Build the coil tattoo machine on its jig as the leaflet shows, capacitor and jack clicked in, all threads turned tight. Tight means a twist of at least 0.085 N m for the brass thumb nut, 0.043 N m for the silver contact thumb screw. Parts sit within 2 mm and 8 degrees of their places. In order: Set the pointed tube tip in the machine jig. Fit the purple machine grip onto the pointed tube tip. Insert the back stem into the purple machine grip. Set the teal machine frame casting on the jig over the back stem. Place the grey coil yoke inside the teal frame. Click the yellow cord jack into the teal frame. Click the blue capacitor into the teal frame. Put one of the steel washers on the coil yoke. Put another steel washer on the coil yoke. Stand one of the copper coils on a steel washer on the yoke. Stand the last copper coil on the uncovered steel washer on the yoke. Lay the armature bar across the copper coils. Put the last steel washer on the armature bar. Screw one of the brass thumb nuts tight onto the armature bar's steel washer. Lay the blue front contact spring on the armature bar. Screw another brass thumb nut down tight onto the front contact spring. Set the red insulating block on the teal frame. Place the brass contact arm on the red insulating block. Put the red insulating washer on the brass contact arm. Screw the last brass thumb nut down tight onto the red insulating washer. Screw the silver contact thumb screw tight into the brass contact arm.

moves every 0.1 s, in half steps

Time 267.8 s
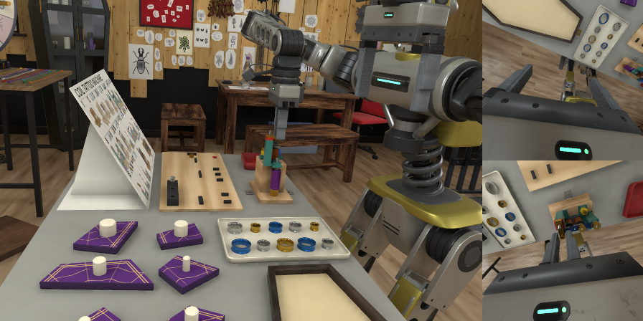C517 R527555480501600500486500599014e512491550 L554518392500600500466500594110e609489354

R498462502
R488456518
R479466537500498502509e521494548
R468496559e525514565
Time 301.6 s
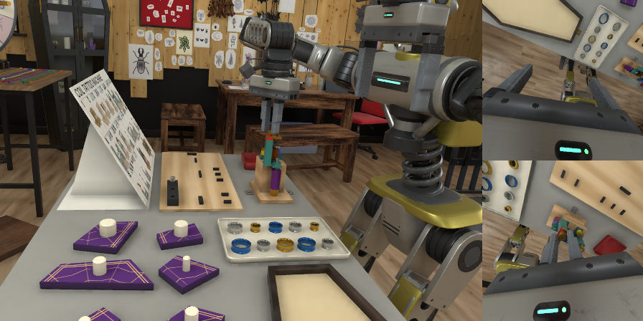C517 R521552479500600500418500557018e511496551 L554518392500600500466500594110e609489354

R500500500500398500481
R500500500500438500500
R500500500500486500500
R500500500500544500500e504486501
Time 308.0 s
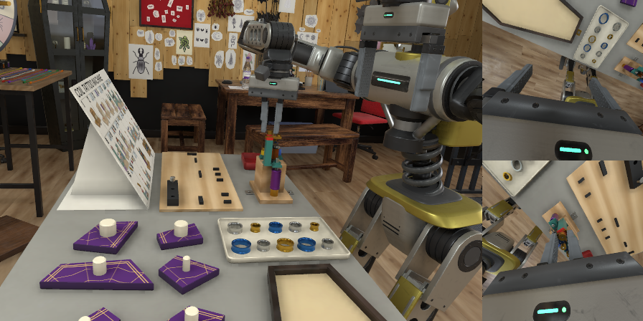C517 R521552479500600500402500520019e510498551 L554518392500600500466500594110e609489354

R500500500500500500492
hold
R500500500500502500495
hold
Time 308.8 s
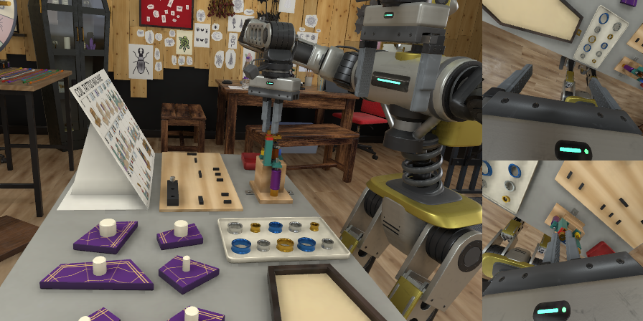C517 R521552479500600500414500551013e510497551 L554518392500600500466500594110e609489354

R500500500500610500500
R500500500500612500500e506482501
R500500500500612500500
R500500500500612500500
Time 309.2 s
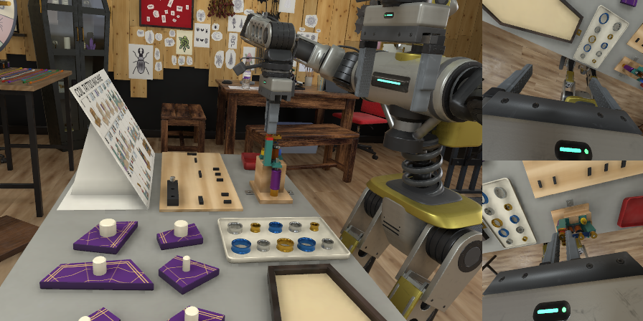C517 R521552479500600500490500599013e512494551 L554518392500600500466500594110e609490354

R498500500500612500500e506482501
R498500500500612500500
R500500500500612500500e506482501
R500500500500610500500
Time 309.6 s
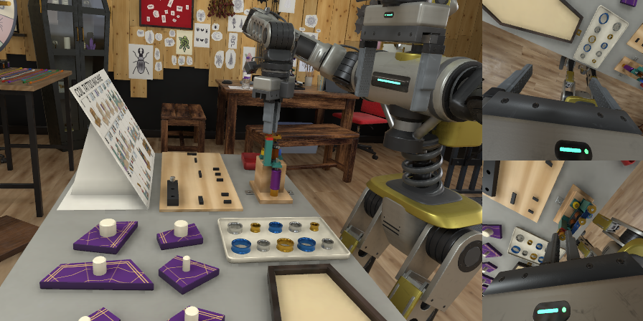C517 R521552479500600500567500575013e513490551 L554518392500600500466500594110e609489354

R500500500500610500500e508478501
R500500500500612500500
R500500500500612500500
R500500500500612500500e510478499
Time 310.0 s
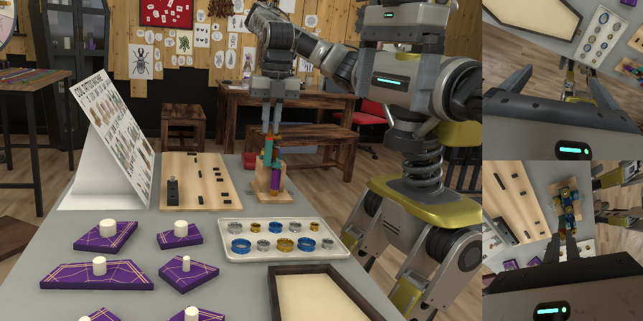C517 R521552479500600500600500501013e514486550 L554518392500600500466500594110e609489354

R500500500500612500500
R500500500500610500500
R500500500500610500500e512476496
R500500500500612500500
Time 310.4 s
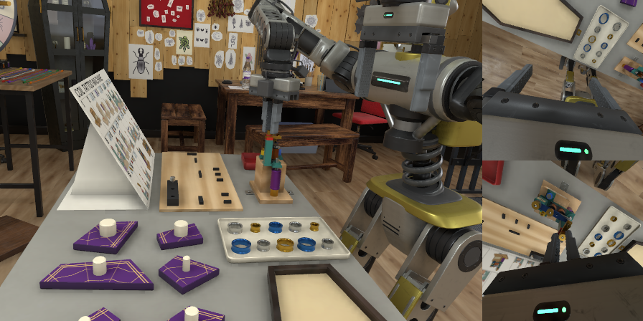C517 R521552479500600500569500427013e517481550 L554518392500600500466500594110e609489354

R500500500500612500500
R500500500500612500500e515474492
R500500500502612500500
R500500500502610500500
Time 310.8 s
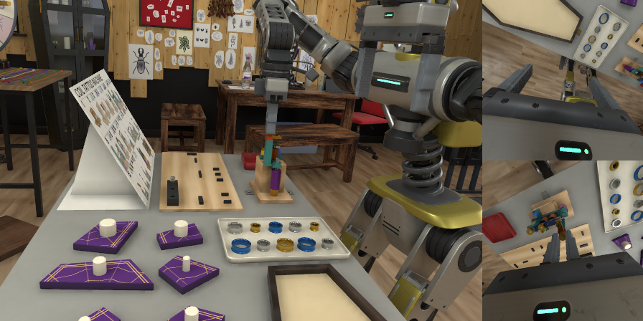C517 R521552479500600500493500400012e520476548 L554518392500600500466500594110e609490354

R500500500500604500500e517472492
R500500500500566500500
R500500500500526500500
hold
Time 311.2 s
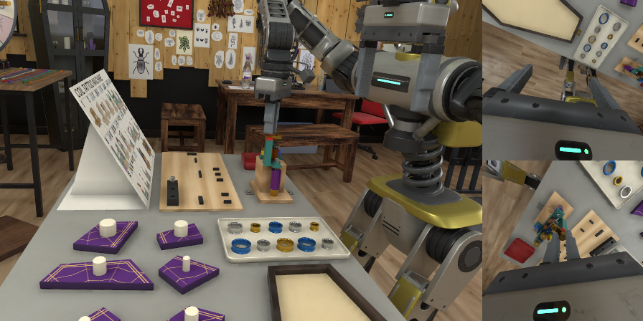C517 R521552479500600500455500411013e522472547 L554518392500600500466500594110e609490354

hold
R500500500500500500510
R500500500500500500506
hold
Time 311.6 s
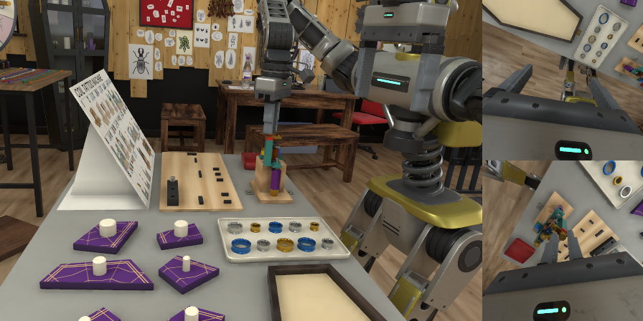C517 R521552479500600500455500411019e522472547 L554518392500600500466500594110e609490354

hold
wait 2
R494478501500484500500
R488458502500468500500
R478468501500456500500
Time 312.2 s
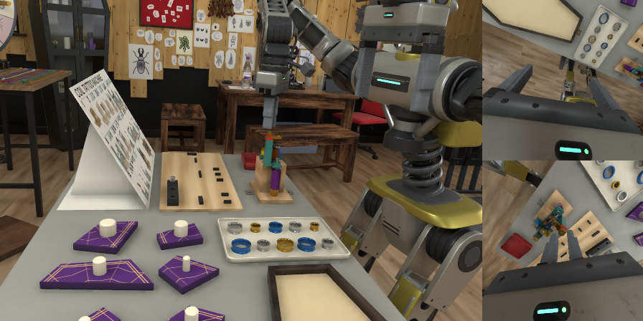C517 R520548479500600500465500406019e522472549 L554518392500600500466500594110e609490354

R468494500500446500503
R451518499500438500500
R437532501500434500500
R430540502500432500500e473538496
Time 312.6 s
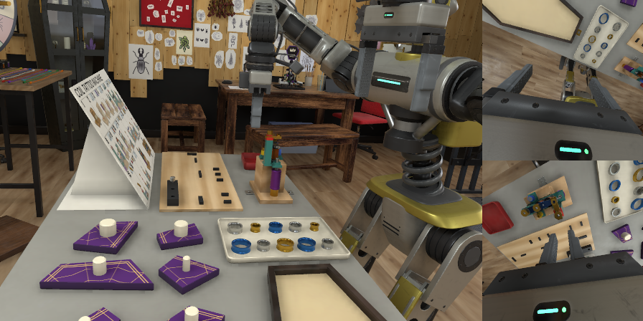C517 R512549479500600500503500400022e518479549 L554518392500600500466500594110e609490354

R426544502500428500500e475538493
R425544500500426502500e477540491
R423544500498426502500e476544487
R423542500498426500500e478540487
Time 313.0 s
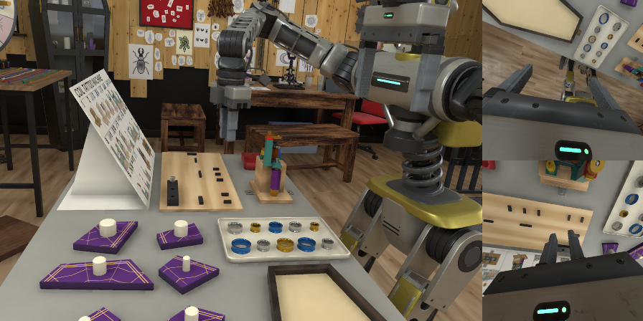C517 R493559479500600500559500419022e513488547 L554518392500600500466500594110e609490354

R426542502500426500500
R425544500500426502500
R425544500498424502500
R425542500498426502500
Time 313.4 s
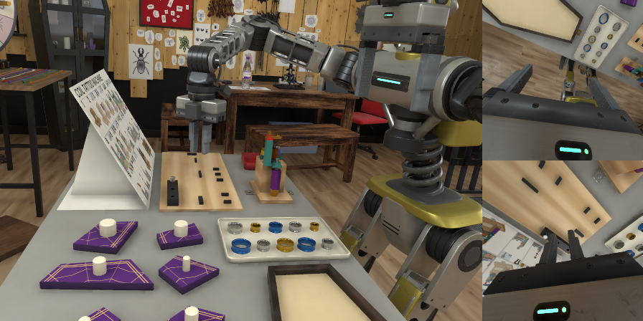C517 R477569480500600500592500462022e508497543 L554518392500600500466500594110e609489354

R428540502500430502500
R443534500500438500500
R462526499500450500500
R478522499500468502500
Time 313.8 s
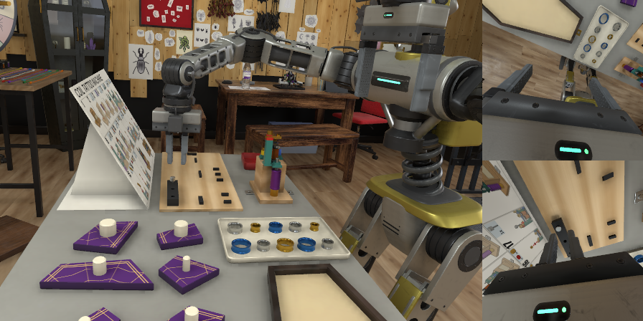C517 R466576480501600500600499502022e505505537 L554518392500600500466500594110e609489354

R488520500498480502500
R494514501498488500500
R498508500500494500500
hold
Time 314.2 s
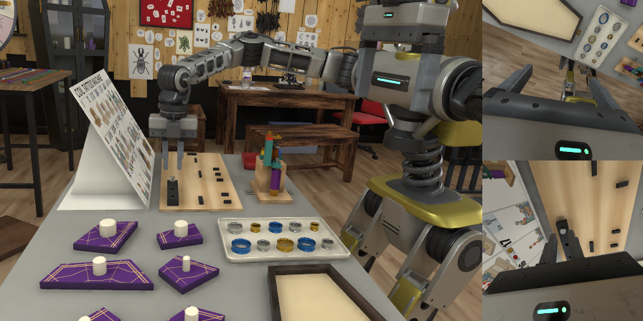C517 R463579480500600500599500517022e505507536 L554518392500600500466500594110e609489354

hold
hold
R498514500
R500526500
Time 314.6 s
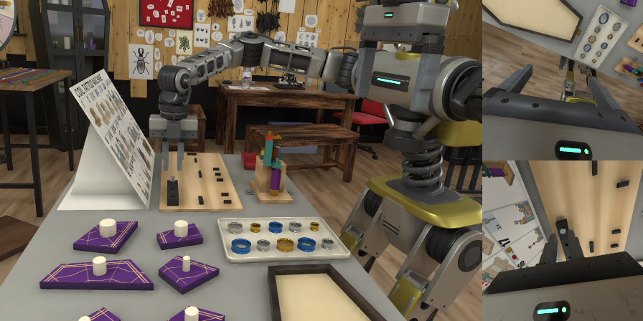C517 R463581480500600500599500517022e505507536 L554518392500600500466500594110e609489354

R500530502500498500500
R500524502
R500514500
hold
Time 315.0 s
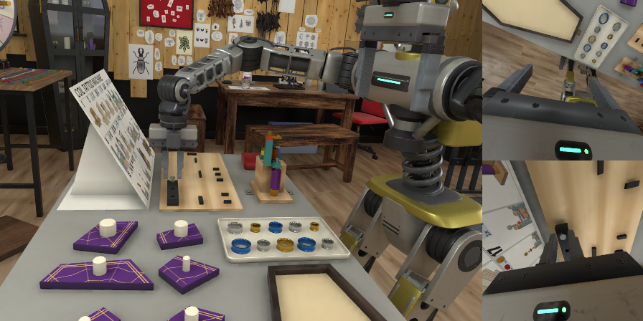C517 R463586480500600500598500518022e505510535 L554518392500600500466500594110e609489354

hold
R500500500500500500478
hold
hold
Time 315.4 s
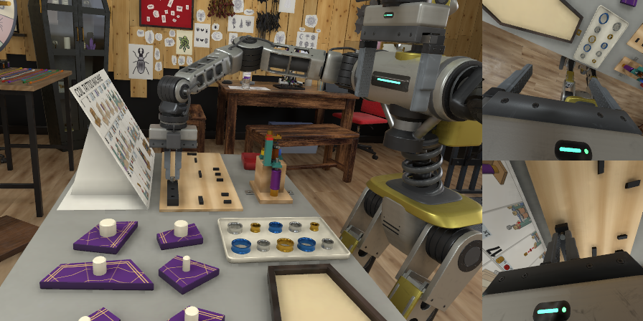C517 R463586480500600500598500518011e505510535 L554518392500600500466500594110e609489354

hold
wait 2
R500480500
R502458500500498500500
R506436499500480500500e507460509
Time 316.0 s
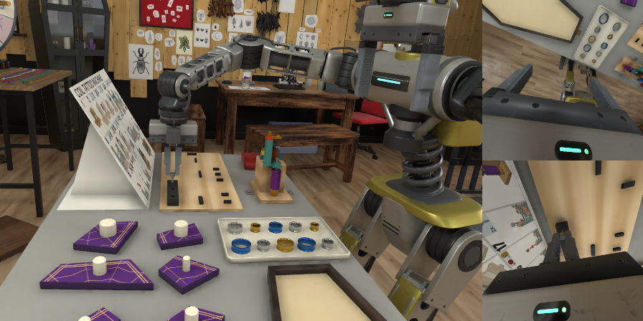C517 R463581480500600500598500518011e505508536 L554518392500600500466500594110e609489354

R514424500500460500500e508458513
R526424500500454500500
R540434500500454500500
R546450500500446500500
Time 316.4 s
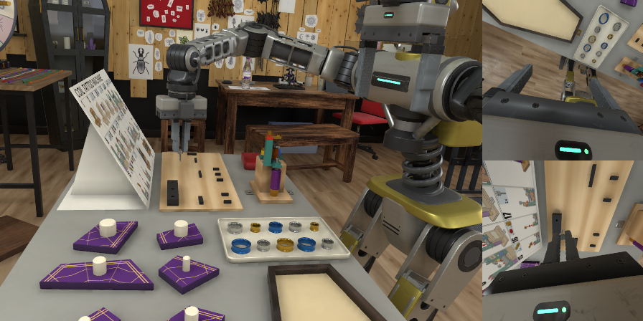C517 R469566480499600500588501548011e507500540 L554518392500600500466500594110e609489354

R553460501500436498500
R569462501502432498500
R585458500500432500500
R595456499500430500500e516476530
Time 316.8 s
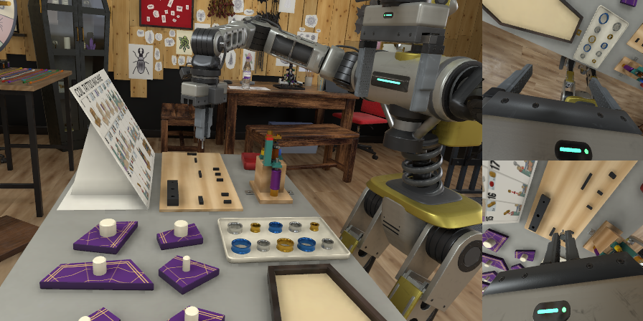C517 R483557480499600500554501584011e510496547 L554518392500600500466500594110e609489354

R597456499500430498500e518472526
R597456501502430498500
R595456501502430498500
R595456499500432498500
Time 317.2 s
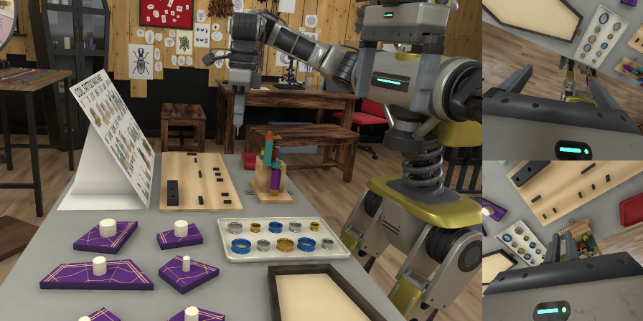C517 R504547480500600500504500600011e513490552 L554518392500600500466500594110e609489354

R593458499500432498500
R579464499500436500500
R563474499500442500500e505484495
R548496499500452498500e501492494
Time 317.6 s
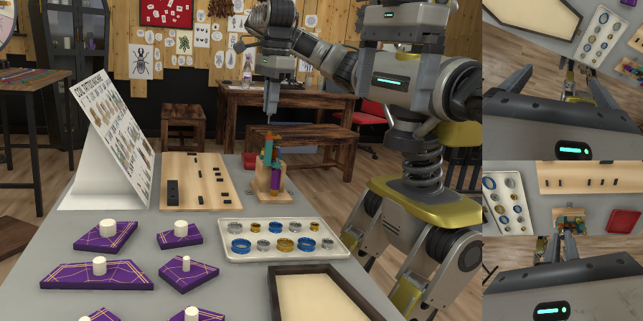C517 R521540480499600500458500591011e515487552 L554518392500600500466500594110e609489354

R536512499500462498500
R520520499500474498500
R508520499500484500500
R502516500500492500500
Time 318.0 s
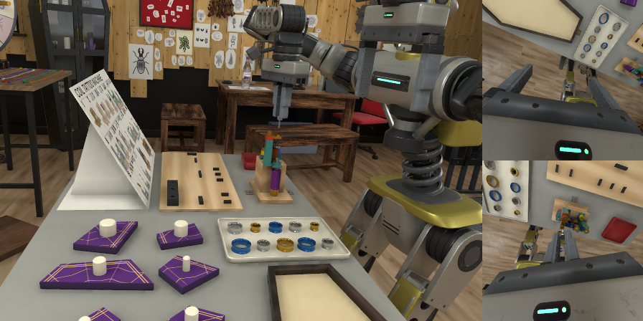C517 R526543480500600500440500580011e514489552 L554518392500600500466500594110e609489354

R500510500
hold
hold
hold
R500502500
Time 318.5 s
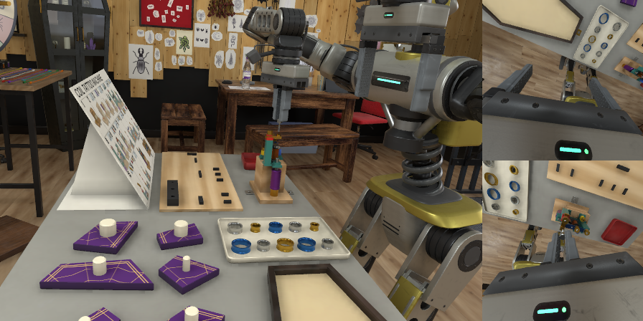C517 R526544480500600500438500579011e513489551 L554518392500600500466500594110e609489354

R500506500500502500500
R502510500
R502512500
R500512498
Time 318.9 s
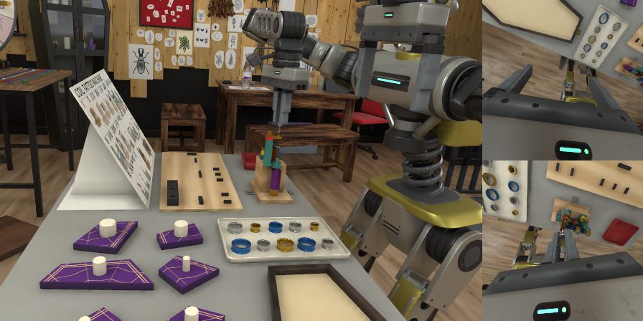C517 R526546480500600500439500579011e513490551 L554518392500600500466500594110e609489354

R500514500
R500518500
R498500502
R498498502
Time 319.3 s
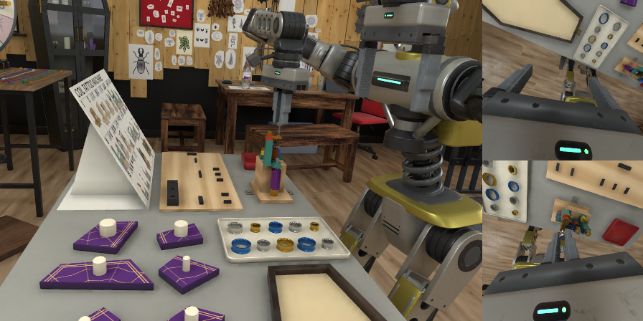C517 R526546480500600500439500579011e513490551 L554518392500600500466500594110e609489354

hold
hold
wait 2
R500496500
R500490500
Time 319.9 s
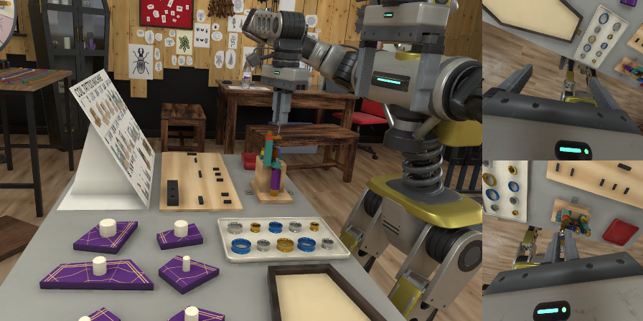C517 R526546480500600500439500579011e513490551 L554518392500600500466500594110e609489354

R500490500
R500494500
hold
hold
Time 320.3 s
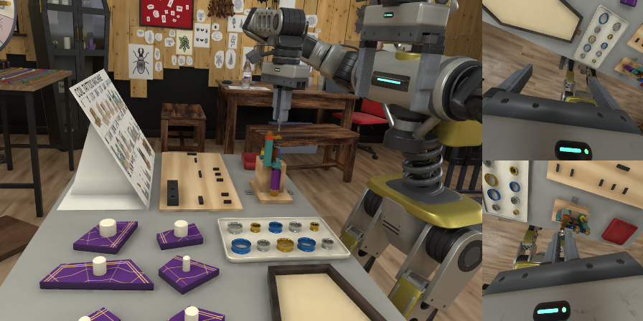C517 R526544480500600500439500579011e513490551 L554518392500600500466500594110e609489354

hold
R500502500
R502508500502502500500
R502512500
R500512500
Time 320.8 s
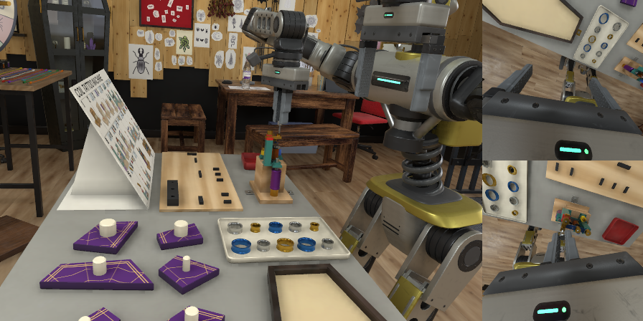C517 R526546480500600501439500580011e513490551 L554518392500600500466500594110e609489354

R500510500
R500512500
R500512500
R500512500
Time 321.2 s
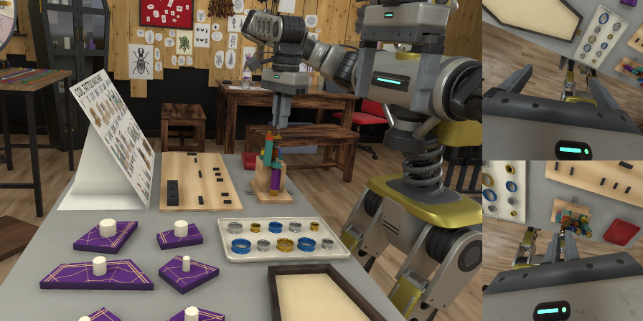C517 R526549480500600501439500580011e512491550 L554518392500600500466500594110e609489354

R500512500
R500510500
R500506500
hold
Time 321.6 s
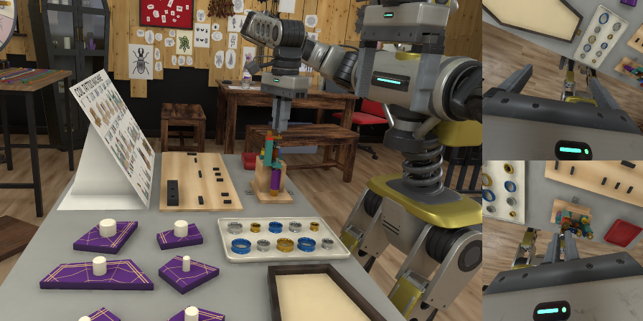C517 R526550480500600501440500580011e512492550 L554518392500600500466500594110e609489354

hold
R500500500500544500500
R500500500500588500500e506484501
R500500500500604500500
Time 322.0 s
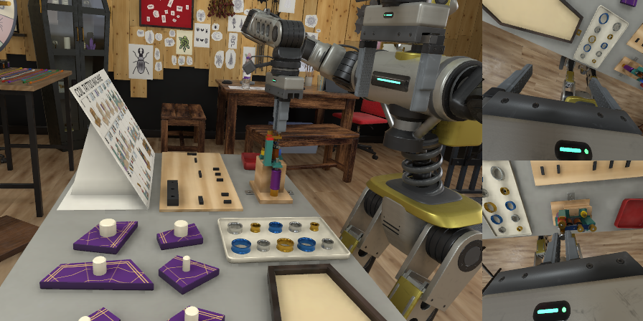C517 R526551480500600500468500595011e512491551 L554518392500600500466500594110e609489354

R500500500500604500500e510476501
R500498500500606500500
R500498500500606500500
R500500500500606500500e510480499
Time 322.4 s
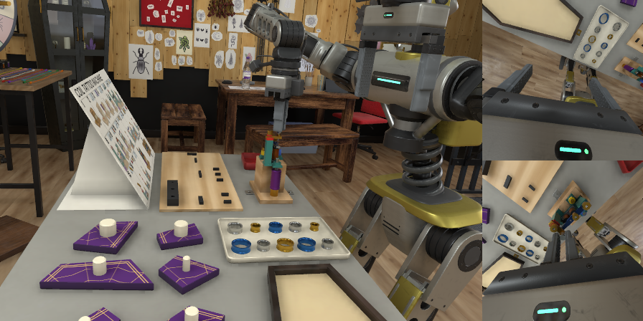C517 R526551480501600500552500585011e514487551 L554518392500600500466500594110e609489354

R500500500502606500500
R500498500502606500500
R500498500500606500500e512476498
R500500500500606500500
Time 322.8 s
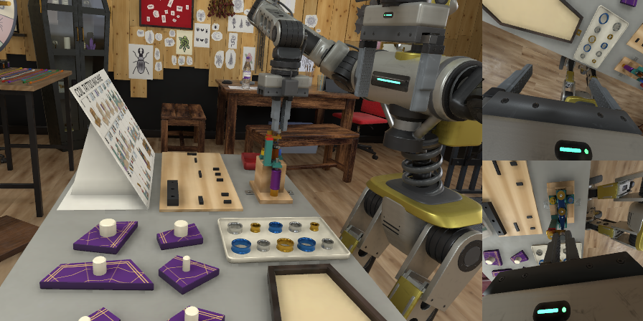C517 R526551480500600500595500532011e516482550 L554518392500600500466500594110e609489354

R502500500500606500500
R500500500500606500500e514474496
R500500500500606500500
R500500500500606500500
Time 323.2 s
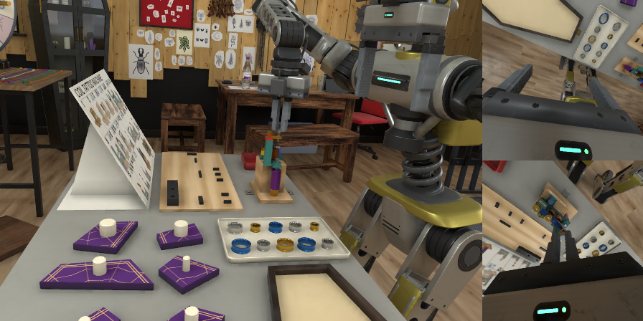C517 R526551480500600500585500447011e519477549 L554518392500600500466500594110e609489354

R500500500500606498500e517474494
R500500500500606498500
R500500502502606500500
R500500502500606500500
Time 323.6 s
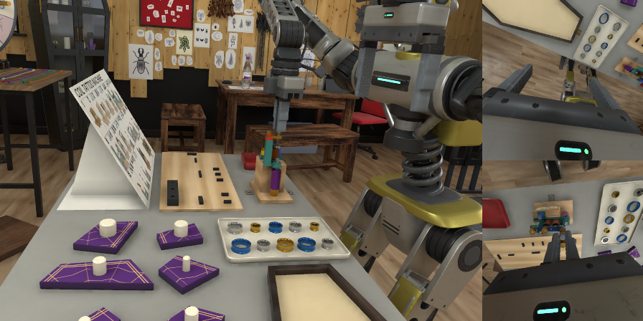C517 R526551480500600500532500405011e523471548 L554518392500600500466500594110e609489354

R500500500500606500500e525468489
R500498500500606500500
R500498500500606500500e513482492
R500500500500606500500
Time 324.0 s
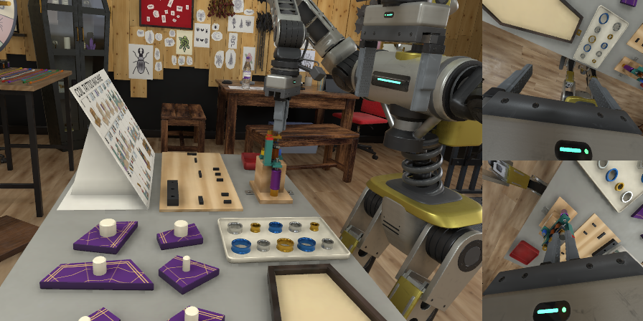C517 R526551480499600500455500411011e527465546 L554518392500600500466500594110e609489354

R500500500500598500500
R500500500500562500500
R500500500500524498500
hold
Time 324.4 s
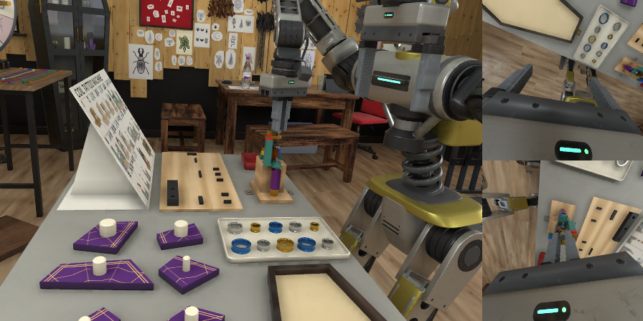C517 R526551480500600500419500442011e530462544 L554518392500600500466500594110e609489354

hold
R502500500500500500510
R502500500500500500506
hold
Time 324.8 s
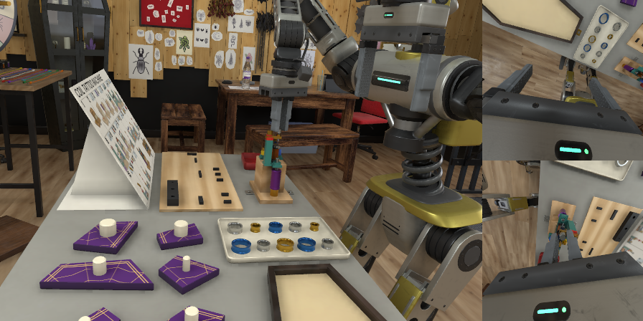C517 R526551480499600500419500442017e530462544 L554518392500600500466500594110e609489354

hold
R500500500500498500500
R500498500500484500500
R500496500500464500500
R498498500500432500500
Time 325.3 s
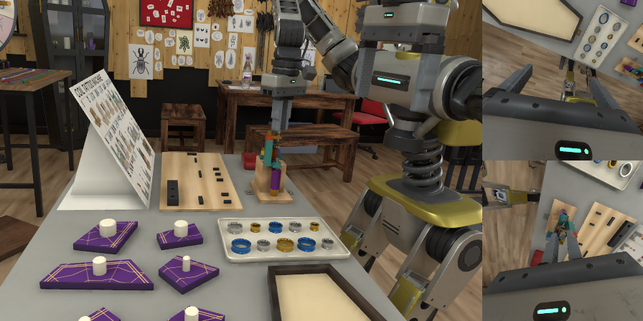C517 R526550480499600500432500427017e529463545 L554518392500600500466500594110e609489354

R498500500500406500500
R500500500500394500500
R500500500500392500500
R500500500500390500500
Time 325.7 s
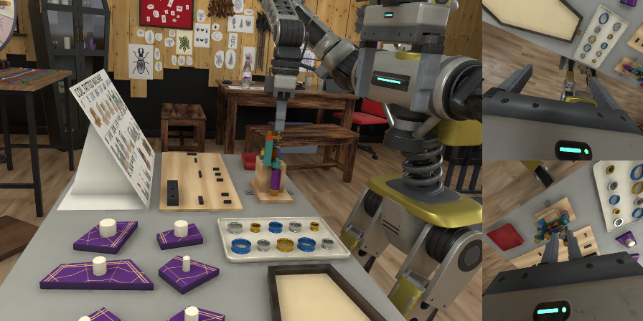C517 R526550480500600500493500400017e523470548 L554518392500600500466500594110e609489354

R500500500500390500500e483526510
R500500500500392500500
R500500500500392500500
R500500500500390500500e485526506
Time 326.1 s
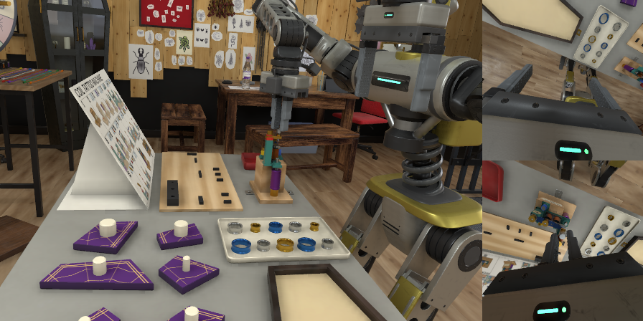C517 R526550480500600500575500434017e519477549 L554518392500600500466500594110e609489354

R500500500498390500500
R502500500500390500500
R500502500500390500500e488520502
R500502500500392500500
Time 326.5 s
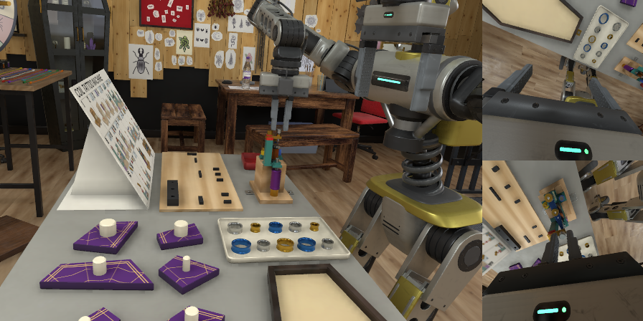C517 R526550480500600500600500499017e516482550 L554518392500600500466500594110e609489354

R500500500500392500500
R500500500500390500500e490522501
R500500500500390500500
R500500500500390500500
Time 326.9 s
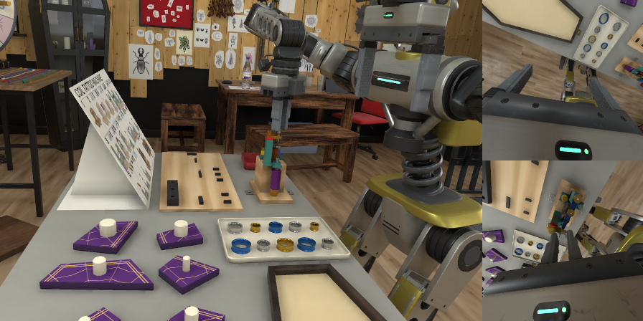C517 R526550480500600500562500579017e514487551 L554518392500600500466500594110e609489354

R500500500500390500500e492518501
R500500500500390500500
R500500500500390500500
R500500500500392500500e494516499
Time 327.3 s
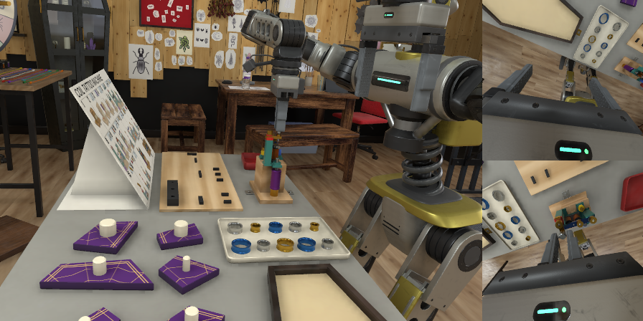C517 R526550480500600500485500599017e512491551 L554518392500600500466500594110e609489354

R500500500500392500500
R500500500500390500500
R500500500500390500500e494518499
R498500500500390500500
